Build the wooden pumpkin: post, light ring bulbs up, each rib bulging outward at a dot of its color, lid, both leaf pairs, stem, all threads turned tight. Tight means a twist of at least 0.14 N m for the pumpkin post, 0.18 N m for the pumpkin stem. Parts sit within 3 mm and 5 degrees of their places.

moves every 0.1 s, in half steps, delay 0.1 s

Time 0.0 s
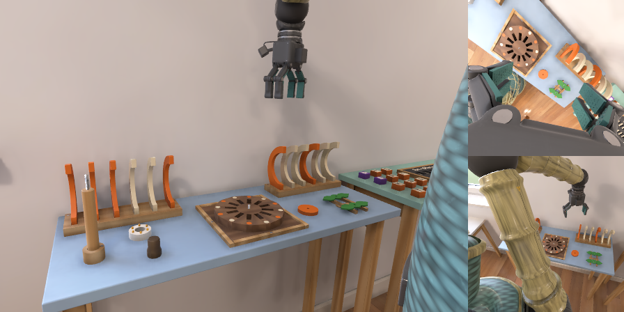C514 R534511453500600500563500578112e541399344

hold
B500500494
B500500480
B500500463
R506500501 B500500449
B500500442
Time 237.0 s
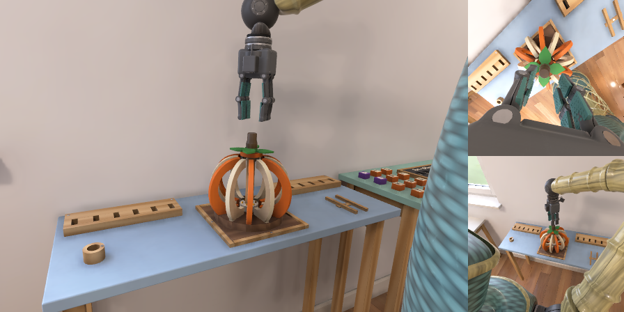C514 R511515426498600500590502456043e621416405

R515452465498496499540e525484476
R507482483498500499532e509494489
Re501500498
R498500499
hold
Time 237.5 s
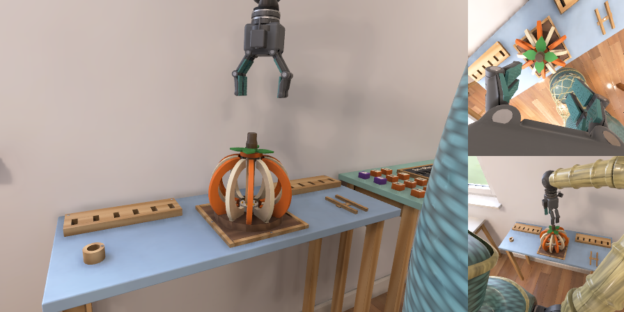C514 R513506420498600500591502459090e627413400

hold
hold
hold
hold
hold
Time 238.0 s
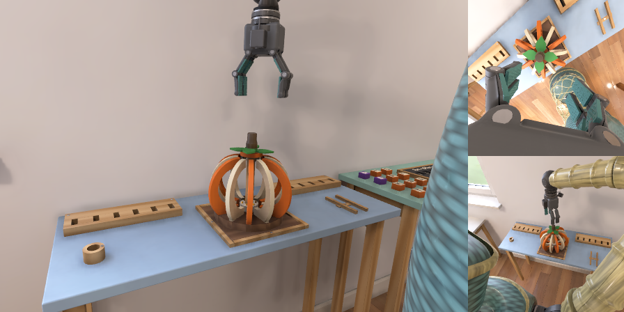C514 R513506420498600500591502459091e627413400

hold
hold
hold
hold
hold
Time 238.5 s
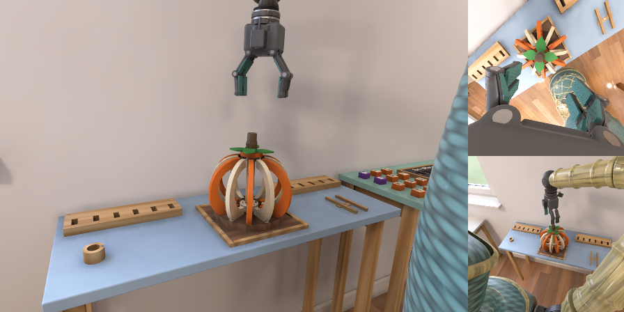C514 R513506420498600500591502459091e627413400

done
